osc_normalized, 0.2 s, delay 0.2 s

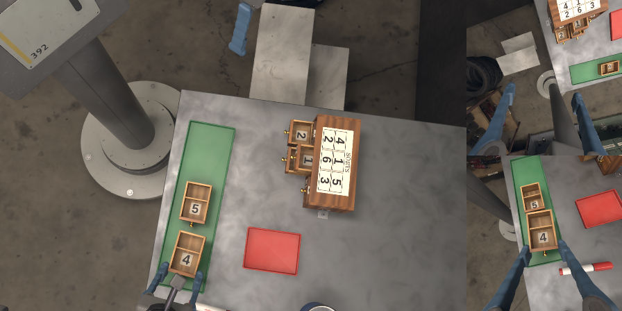R 580 -160 921, -25 40 -88, 85 52 0, 59. L 347 284 1139, 0 0 -100, 19 -98 0, 124. Camera 610 -40 1860, -15 15 -98, 69 72 0

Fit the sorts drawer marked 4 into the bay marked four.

[-0.074, 0.164, 0.063, -0.015, -0.014, -0.218, 0.21, 0.000, 0.000, 0.000, 0.000, 0.000, 0.000, -1.00]
